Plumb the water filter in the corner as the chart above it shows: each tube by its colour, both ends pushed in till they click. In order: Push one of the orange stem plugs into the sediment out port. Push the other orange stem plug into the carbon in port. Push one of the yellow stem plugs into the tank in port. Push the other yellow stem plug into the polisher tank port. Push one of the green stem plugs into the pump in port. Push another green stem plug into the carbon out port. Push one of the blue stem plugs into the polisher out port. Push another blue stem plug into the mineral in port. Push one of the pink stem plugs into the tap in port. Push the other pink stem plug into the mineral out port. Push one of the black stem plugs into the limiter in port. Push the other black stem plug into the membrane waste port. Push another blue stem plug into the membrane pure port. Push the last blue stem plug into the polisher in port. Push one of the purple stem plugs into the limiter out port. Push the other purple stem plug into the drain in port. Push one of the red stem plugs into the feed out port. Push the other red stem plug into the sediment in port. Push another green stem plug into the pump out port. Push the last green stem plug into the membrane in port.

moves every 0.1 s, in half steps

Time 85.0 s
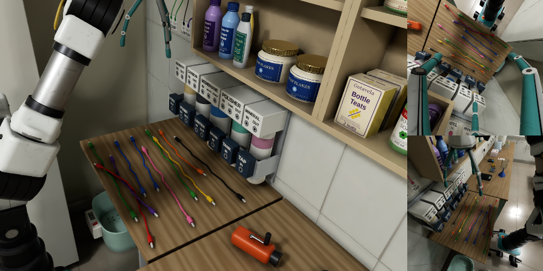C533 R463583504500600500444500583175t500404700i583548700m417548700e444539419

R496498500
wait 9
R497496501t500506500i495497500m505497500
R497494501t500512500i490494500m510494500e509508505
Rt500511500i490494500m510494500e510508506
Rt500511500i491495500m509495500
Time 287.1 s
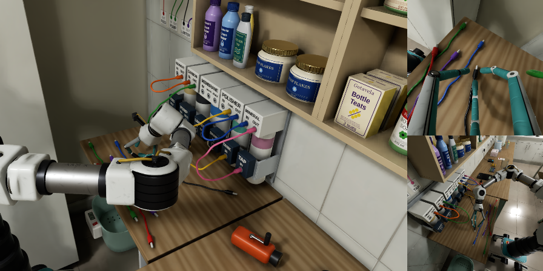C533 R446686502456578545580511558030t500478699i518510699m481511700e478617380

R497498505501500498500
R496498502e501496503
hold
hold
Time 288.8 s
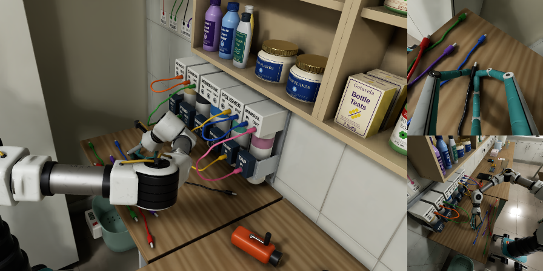C533 R446695506454577544577511563007t500483698i507504696m500505693e478623387

Rt500533486i467481480m527479484
Rt500532487i467481481m526479484
hold
hold
R496490502499502497500
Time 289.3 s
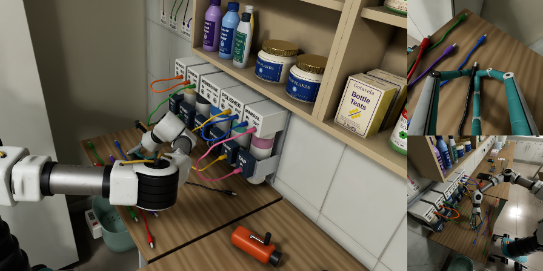C533 R445695506453577543577511563007t500484697i507504696m501506693e478623387

R494466503499506497500e501472491
R483438509498512499500e501454491
R468412516497520501500t500529489i470482483m522481487e500438493
R445404531496528502500t500522493i478487489m514485493e497432512
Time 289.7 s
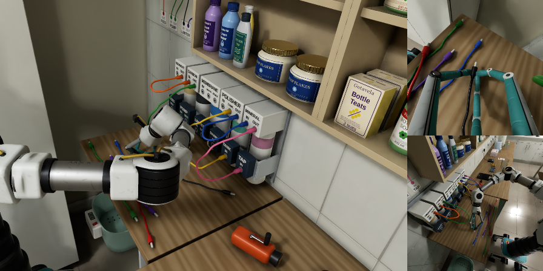C533 R444689507456578545580512559007t500484697i507504696m501506693e478617387

R426406548494534506500e494424531
R409406561493538508500e488414544
R402408566493542508500m516485491e480402558
R399408567495544509500
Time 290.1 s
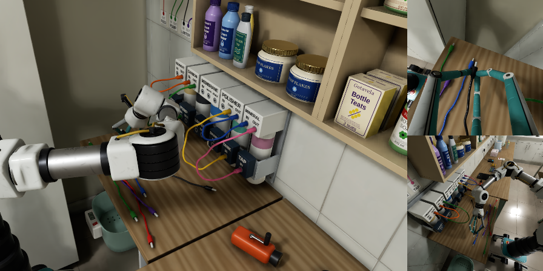C533 R433674516463578550590516541008t500484698i507505696m500507694e476604393

R400410565495548509500e458376568
R407416562496548511500e449372565
R416420553496550511500e438368559
R440436532496550511500
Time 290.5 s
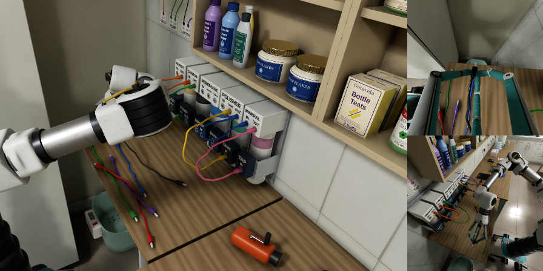C533 R419661527472578557596522517008t500484698i507505696m500507694e469583404

R467448509497550512500
R500468479498550511500
R531484453500550512500
R555498432500550512500
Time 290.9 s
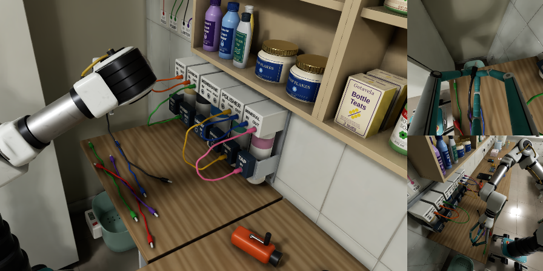C533 R417655526484577562596528490008t500484698i507505696m500507694e460567404

R571506421500550512500
R578512413500550512500t500525491i474484486m520482488e485460418
R579514411500550512500t500528489i470482483m524480485e500484412
R579514411500548512500t500531487i466480480m528478482e515510405
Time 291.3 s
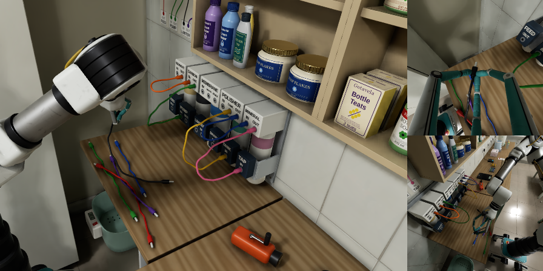C533 R430656513496576565587534465008t500484698i507505696m500506694e457559391

R581514411500548512500m526478483e528536399
R583516412501550510500e541562392
R586516415504550509500e544578392
R591520430504552509500e535568412
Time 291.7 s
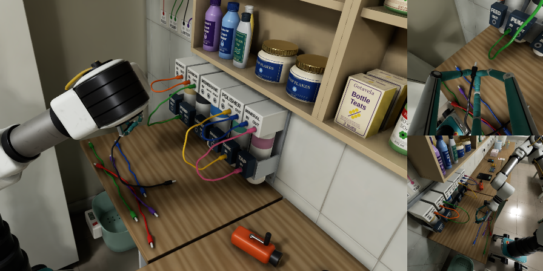C533 R444659499508575566573540445008t500484698i507504696m501506694e462566375

R597526452504550509500
R600534486505550507500
R605542519505548507500
R606542545506546506500t500524491i474485486m518483490e521526556
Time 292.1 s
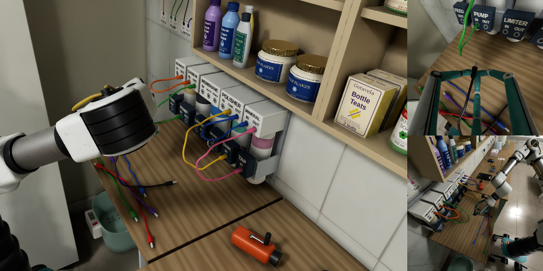C533 R461663494522574564553546429008t500484698i507504696m501506694e465573370

R604540560506542506500t500523492i476486488m516484491e520526569
R596530562507536504500e517524567
R586520559505530503500t500527490i471483485m520481488e513524561
R581510556503524502500t500530487i468481481m524479484e511522553
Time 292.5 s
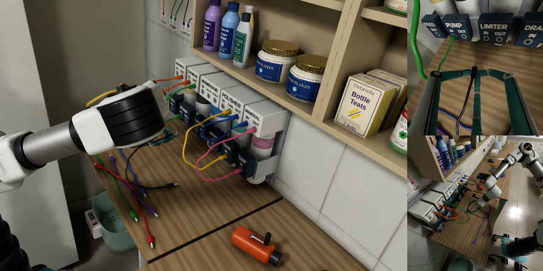C533 R478669503533573560536550421008t500484698i507504697m501506694e468577380

R577504554504520500500t500523491i476486487m516484490e509520549
R569502549t500521493i477487489m514485492e509520537
R558500540503508499500e507520532
R540498527e506516517
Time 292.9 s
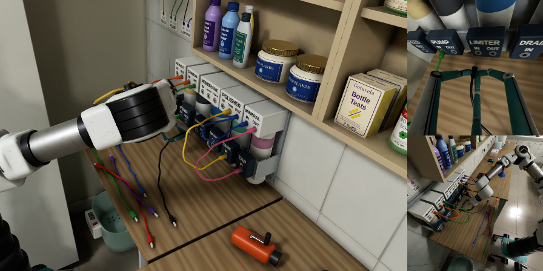C533 R490670510537572558529551419008t500484698i507504697m500507694e469579388

R523496516t500522492i477487488e503510511
R509496508
hold
hold
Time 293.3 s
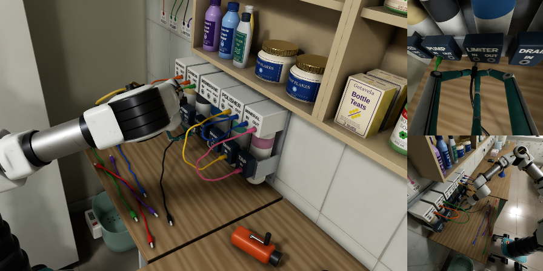C533 R494670512538572558528551419008t500484698i507504697m500507694e470580389

hold
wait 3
R500498504
R505498507500498500500
R509498512
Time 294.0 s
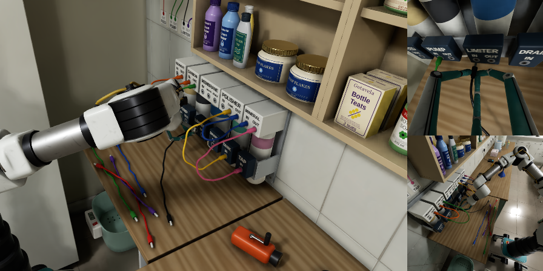C533 R494670513538572559529551419008t500484698i507504697m500507694e470580389

R512498511
R512498511
R508498509
R506498506
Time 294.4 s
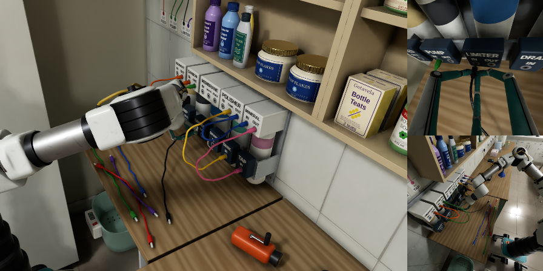C533 R496670514537572559529551419008t500484698i507505697m500507694e470581390

Rt500523491i476485487m517483490
Rt500526490i472483484m521481487
Rt500530488i468481481m525479484
R501498503t500531487i466480480m526478483
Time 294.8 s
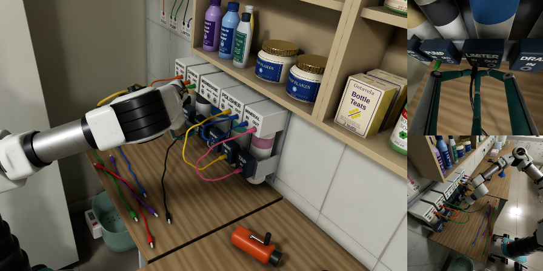C533 R496670515537572559529551419008t500485698i507505697m500507694e470582390

Rm526478483
R502498504
R508498507
R513498510
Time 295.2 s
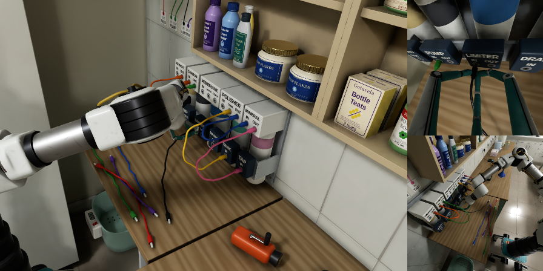C533 R496670515537572559529551419008t500485697i507505697m501507694e470582391

R518498513
R520498514i466479479
R524498514
R526500515
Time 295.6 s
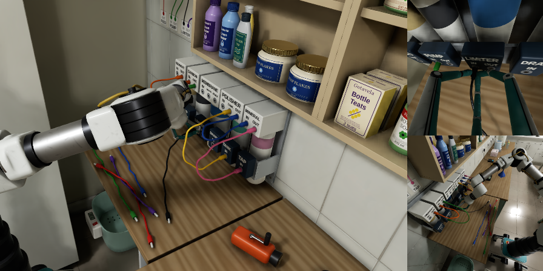C533 R498670516537572559529551419008t500486697i506506697m500508694e471583391

R526500515t500530487
R516500509
R505500503
R499500497e499494495
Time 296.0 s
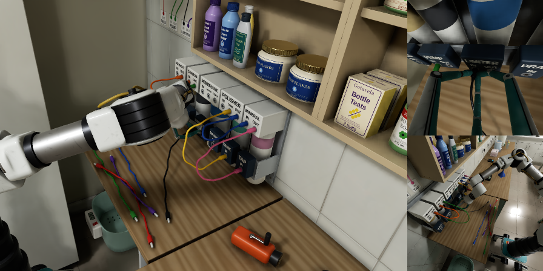C533 R499670517536572559529551419008t500486697i506506697m500508694e471584392

R493500496e498492496
R493500496e499494495
R493500496e499498497
hold
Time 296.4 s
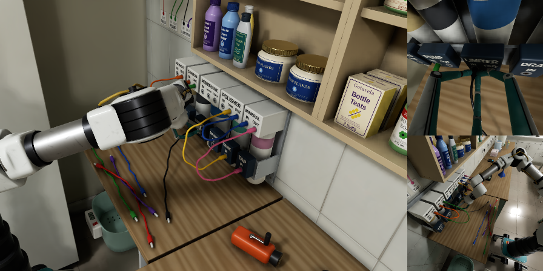C533 R499670516537572559529551419008t500486697i507505697m501507694e470582391

Rt500524491i474484485m517482489
Ri473484485
Rt500528489i469482482m521480486
Rt500523491i475485486m518484489
Rt500508497i491495496m506494497
R494496499t500499500i501500500m499500500
Rt500499500i501501500m499501500
